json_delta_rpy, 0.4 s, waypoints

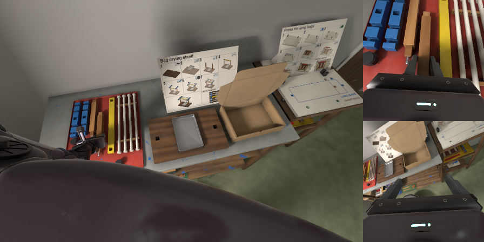R 320 -524 405, 64 42 -64, 33 -91 -26, 110. L 328 533 22, 62 33 -71, 47 -88 0, 31. Base. Head 17 60. Camera 115 20 806, 47 15 -87, 30 -96 0

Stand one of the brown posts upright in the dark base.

{"right": {"position": {"x": -0.2, "y": -0.1, "z": 0.0}, "rotation": {"roll": 0.0, "pitch": -0.1, "yaw": 0.0}}, "left": {"position": {"x": -0.3, "y": 0.5, "z": 0.5}, "rotation": {"roll": 0.2, "pitch": -0.4, "yaw": 0.0}, "grip": 0.00}, "head": {"pan": -0.1, "tilt": 0.0}}
